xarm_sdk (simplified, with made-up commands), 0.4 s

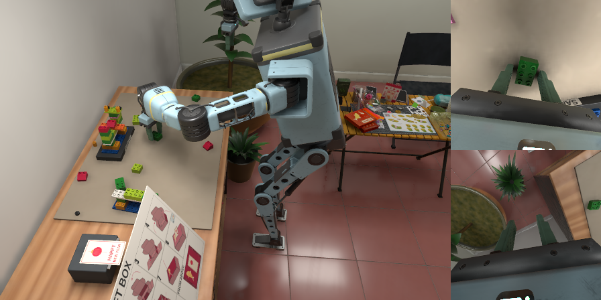R 338 -297 202, 0 0 -100, 19 98 0, 39. L 562 240 28, 1 0 -100, 35 94 0, 47. Base. Camera 77 1271 963, 13 -72 -68, -98 -18 1
right.set_servo_cartesian([338.0, -296.7, 202.2, -179.9, -0.1, 169.0])
right.set_gripper_position(304)
left.set_servo_cartesian([562.0, 240.0, 28.0, 180.0, 0.4, 159.3])
left.set_gripper_position(366)
base.move(0.0, 0.0, 0.0)

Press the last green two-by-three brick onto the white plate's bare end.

right.set_servo_cartesian([338.0, -296.6, 202.2, -179.9, -0.1, 169.0])
left.set_servo_cartesian([562.0, 240.0, 27.1, 180.2, 0.6, 158.9])
left.set_gripper_position(157)
